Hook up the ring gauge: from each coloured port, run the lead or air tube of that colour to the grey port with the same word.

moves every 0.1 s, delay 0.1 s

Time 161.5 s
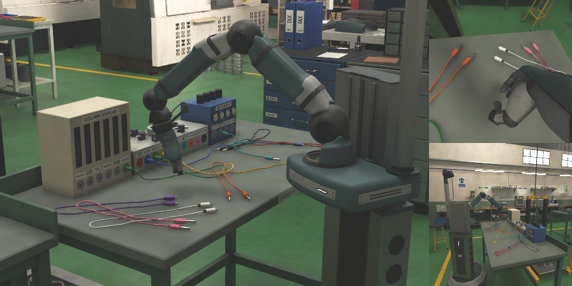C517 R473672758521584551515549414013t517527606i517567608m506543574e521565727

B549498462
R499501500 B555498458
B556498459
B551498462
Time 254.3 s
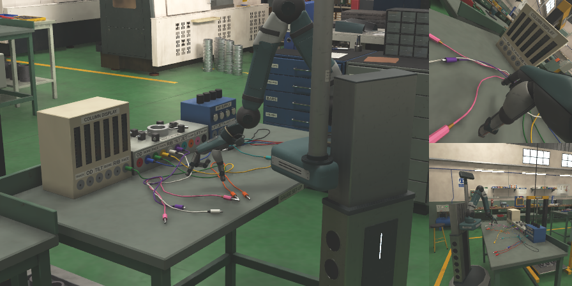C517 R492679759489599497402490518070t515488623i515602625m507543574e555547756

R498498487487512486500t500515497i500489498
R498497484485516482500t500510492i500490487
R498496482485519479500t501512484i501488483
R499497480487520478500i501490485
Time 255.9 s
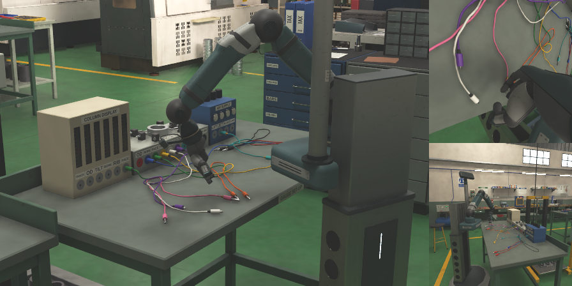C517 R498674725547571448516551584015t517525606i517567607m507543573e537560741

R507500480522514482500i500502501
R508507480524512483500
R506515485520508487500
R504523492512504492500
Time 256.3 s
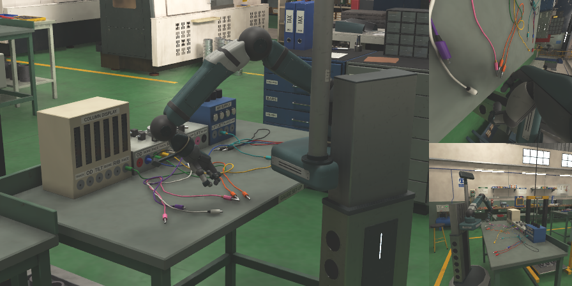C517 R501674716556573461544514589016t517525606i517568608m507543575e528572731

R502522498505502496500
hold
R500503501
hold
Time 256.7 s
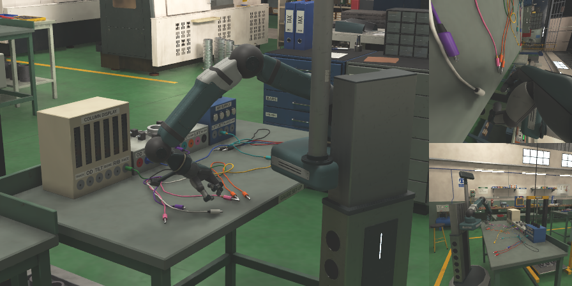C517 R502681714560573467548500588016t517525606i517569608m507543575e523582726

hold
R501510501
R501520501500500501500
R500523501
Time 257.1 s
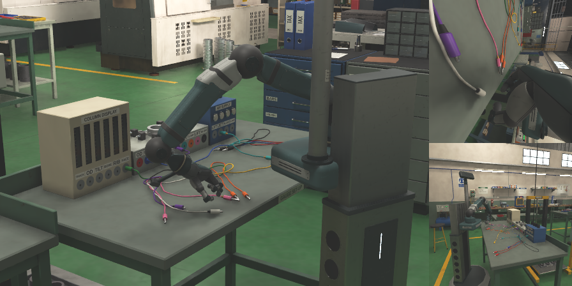C517 R503683714560573467548500588016t517525606i517569608m507543575e523583727

R500521501
R500518500
R501516500
R501510500
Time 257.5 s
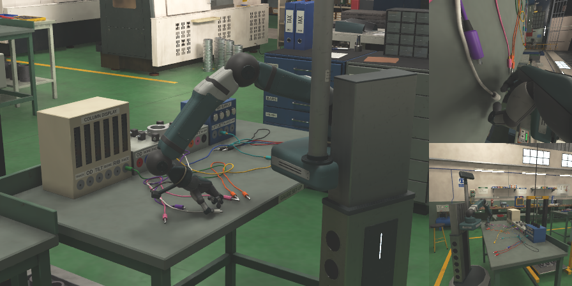C517 R502692715560573467548500588016t517525606i517569608m507543575e520589726

hold
R499503500500500500500t501500500i500501501
hold
hold
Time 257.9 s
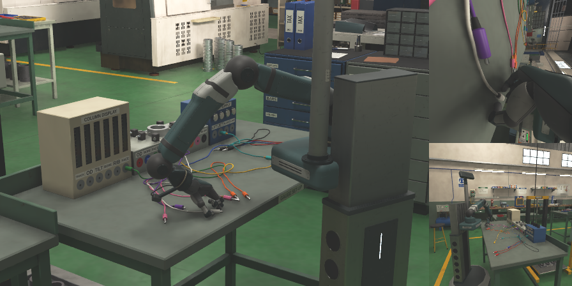C517 R503694714560573467548500588016t516525606i517569607m507543575e519590725

R500503501t501504501i500496501
hold
hold
Rt501503500i500496501
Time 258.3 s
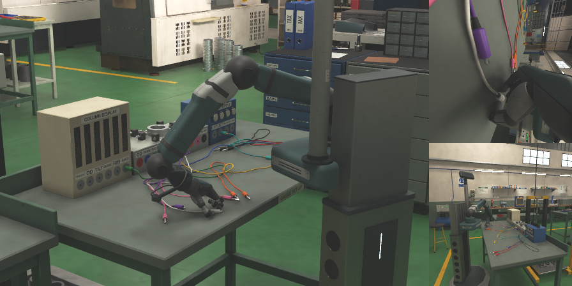C517 R503694715560573467548500587012t516528606i517568607m507543575e520590725

Ri500495501
hold
Rt501496500i501495500
Ri501495500
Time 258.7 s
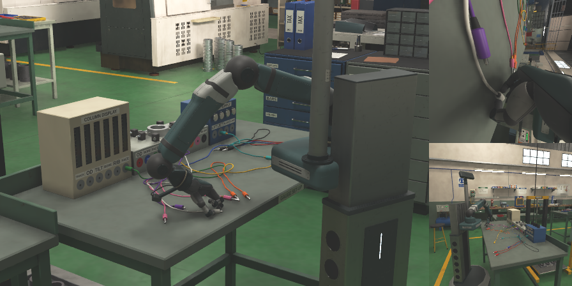C517 R503694715560573467549500587009t517530606i517565607m507543575e520590725

hold
Ri500495501
hold
Ri500496501
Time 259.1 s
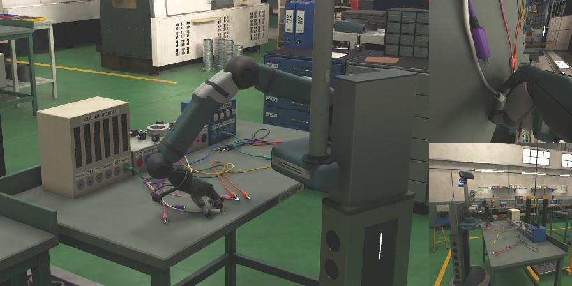C517 R503694715560573467549500587011t517527606i518563607m507543575e520590725

Ri500495500
hold
Ri501495500
hold
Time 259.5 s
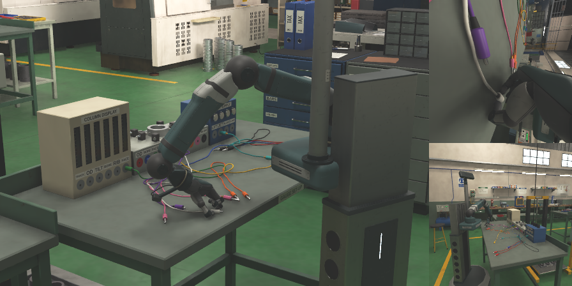C517 R503694715560573467549500587010t517526606i518560607m507543575e520590725

Ri500496501
Ri500498501
Rt501509498i502493497m500500498
Rt502519493i503485491m500500497
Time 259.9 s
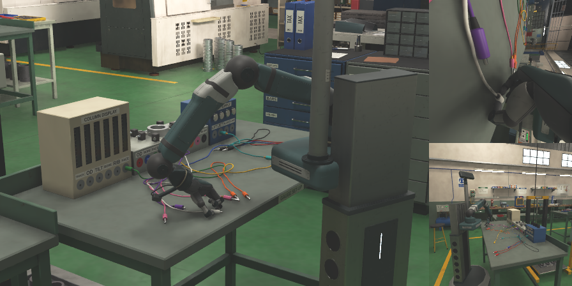C517 R503694715559573467549500587009t517526606i518558607m507543575e520590725

Rt503525487i505479485m500500497
Rt503521488i504481487m500500497
Rt503523487i504478486m500500497
Ri505478486m500500497
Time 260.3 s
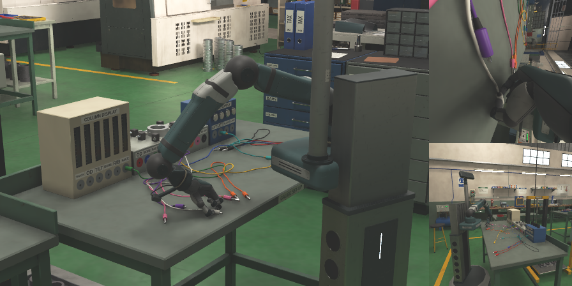C517 R503694714559573467548500587003t517532606i519557606m507543571e520590725

Ri505478484m500500497
Rm500500497
hold
Rm500500497
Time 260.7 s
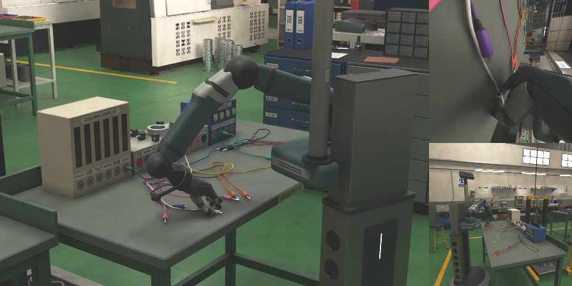C517 R502694714559574467548500588002t517533606i519557607m507544567e520590725

hold
hold
R501489501i505477483m500501498
R501472501499500500500
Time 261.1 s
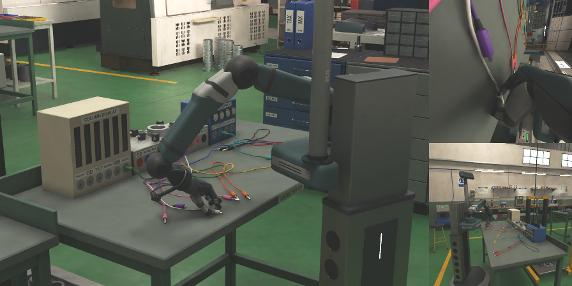C517 R502694714559574467548500588002t517533607i519557608m507544565e520590725

R499457502495497501500t502520486i505478483
R498451502489494502500t501516489i504481486m500501499
R494451503482489504500t502518487i505480484
R491454504477485505500t502520485i505478482
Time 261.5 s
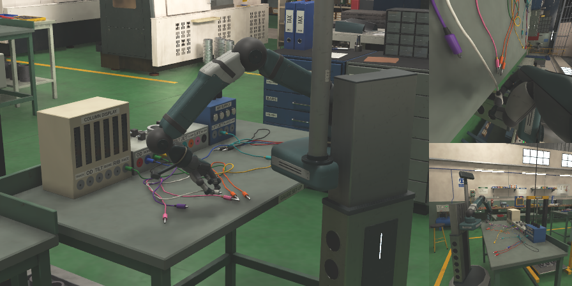C517 R502675715559571462543512590002t518533607i519557608m507545563e525577728

R490460505475482506500t502521484i506477481
R488468505475479508500
R486478505476478509500
R485486505477476509500
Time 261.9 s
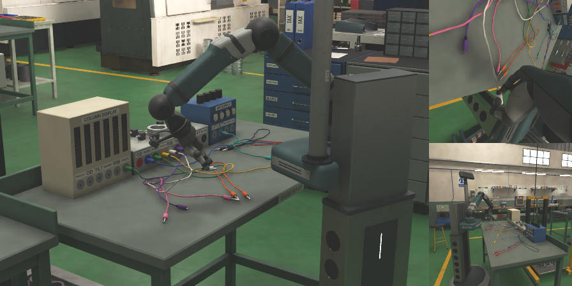C517 R497659716564562455514548586002t520534607i518557608m507545562e534564735

R484493505479475510500
R484497506481474511500t500519486i505479483
R484499506483473512500t501521484i506477481
R484499506484472512500t500521484
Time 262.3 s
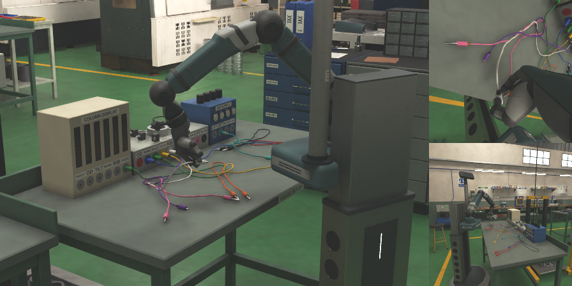C517 R490656719571559462475571565002t519534607i519557608m507545562e538559739

R484499506486471512500
R484499506488471513500
R485499506490471514500
R486498506492470514500
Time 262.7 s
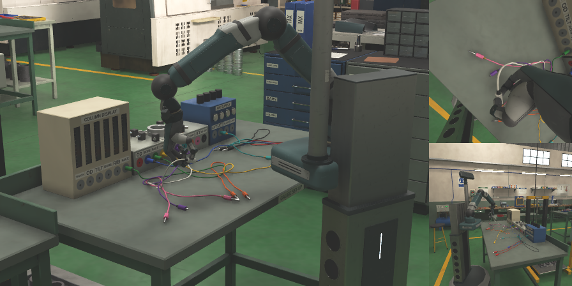C517 R483656723572567481440573532002t519534607i518557608m507545562e540557741

R486498506494469514500
R487498507495469514500
R488499507497469514500
R487499508499469514500
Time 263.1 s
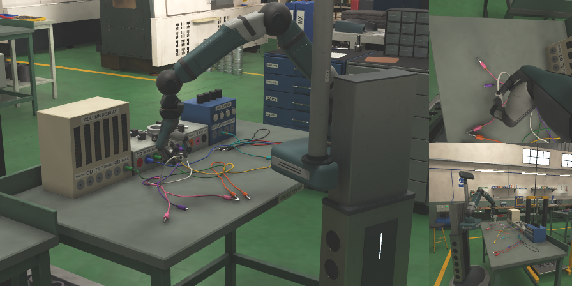C517 R477656726560580506420560492002t519534607i518557608m507545562e544554742

R486500509501470515500
R485501511502470516500
R483503513504470516500
R481505516506471516500
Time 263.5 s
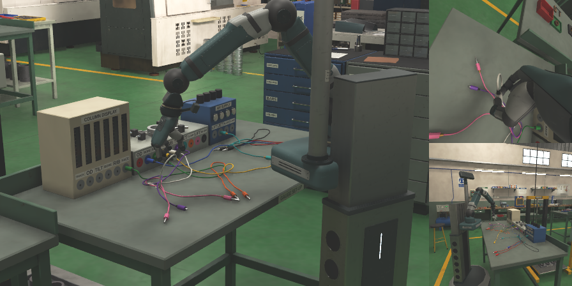C517 R469657731532590529421542456002t519534607i518557608m507545562e548551744

R477508522509472516500
R473511527511473517500
R470515532512477516500
R469518535511482513500
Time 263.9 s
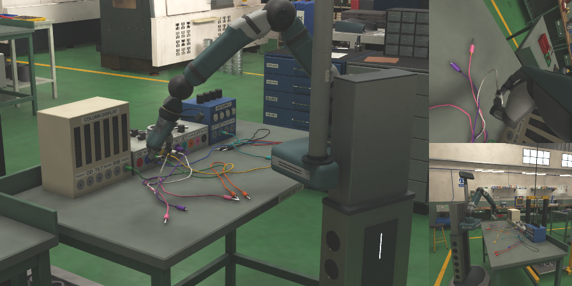C517 R457660742494588547435532431002t519534607i518557608m507545562e547551746

R469520538510488511500
R470521539509492509500
R471521541509494508500
R473521542509495507500
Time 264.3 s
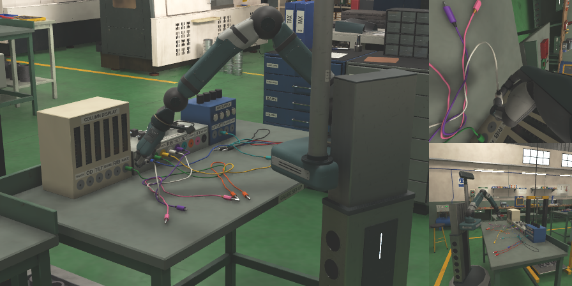C517 R443669758473578556443534425002t519534607i518557608m507545562e539557751

R475522540508496506500
R476523536507497505500t499521484i506476480
R479525528505498503500
R482526520503499500500
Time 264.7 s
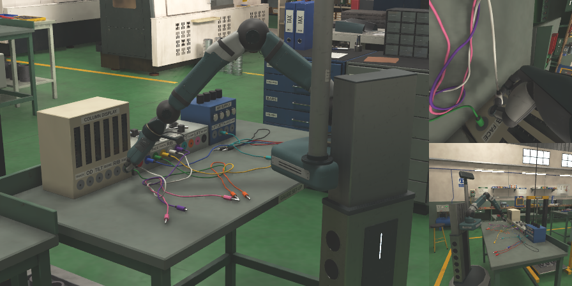C517 R432678774464569563444538426002t519534607i518557608m507545562e529567757

R484520515502500499500
R485512512
R491505507501500500500t499519486i505477481
Rt499517488i505479483
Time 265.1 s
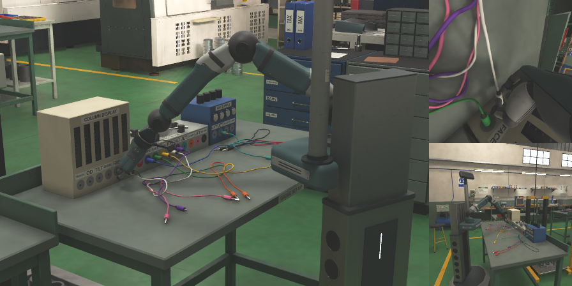C517 R425685780464568565445541427002t518534607i519557608m507545562e522577760

R500499500t499514489i504481485
Rt499510492i503484488m500500499
Rt499506495i503486491
hold
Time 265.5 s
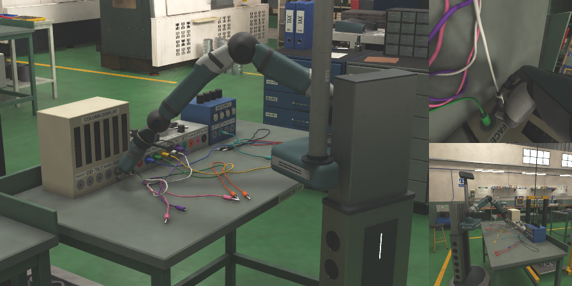C517 R425685781464567565445541427002t516534607i519557609m507545562e522578760

hold
hold
hold
hold
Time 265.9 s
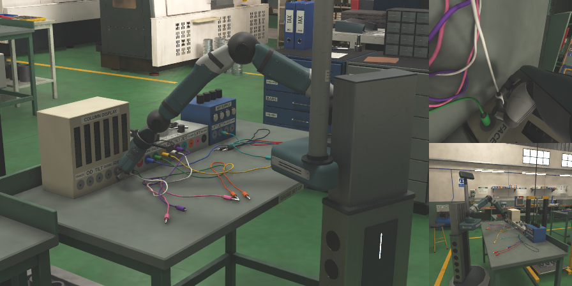C517 R425685781464567565445541427003t516533607i518557609m507545562e522577760

hold
hold
hold
R498500501499501499500
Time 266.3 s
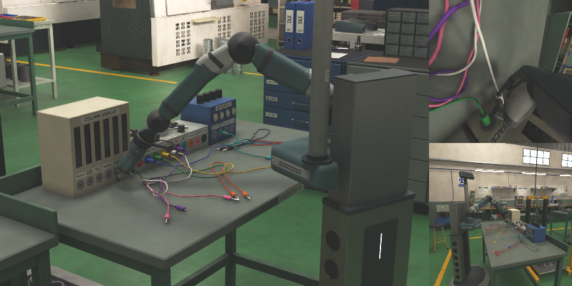C517 R425685781464567565445541427003t516533607i518557609m507545562e522577760

R496500503498502498500
R495500504499502498500
R495500504
R497501502
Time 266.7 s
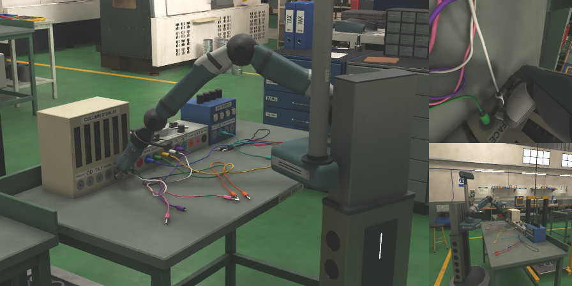C517 R423685782467569564444541428003t516533607i518557609m507545562e521579761

Rt500508494i503485489m500500501
Rt501511493i504483487
Rt501514491i504481485
R499500501t500510494i503485489
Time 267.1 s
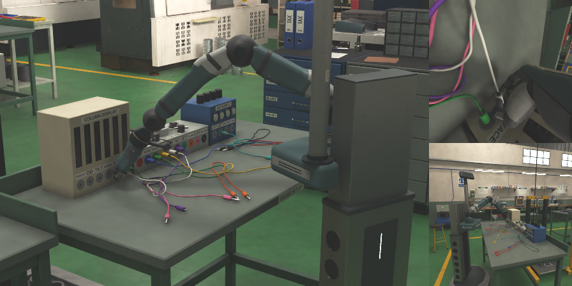C517 R422686782467569564444541428003t516533607i519557608m507545562e521580761

R498500503t500507496i503487491
R496500505t500508495i503486490
R494499506501500501500t501511493i504483488
R493499507t501514491i504481486
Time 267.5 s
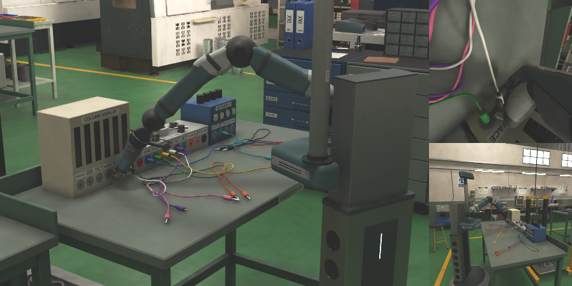C517 R422686783467569565444541428003t516533607i518557608m507545562e520580761

R491498508t501516490i505480485
R492499508501500500500t501518488i505478482
R495499506t501521487i505476480
hold
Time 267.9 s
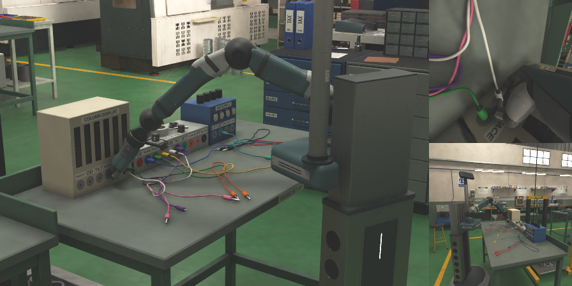C517 R419686784467568565445542428003t517533606i519557608m507545562e520582762

Ri505476481
Rt501520487
Rt501516491i504481487
R499499502t500506497i501493496
R500499500500500500500t500499500i500501500
R500499499t500496500i500503500
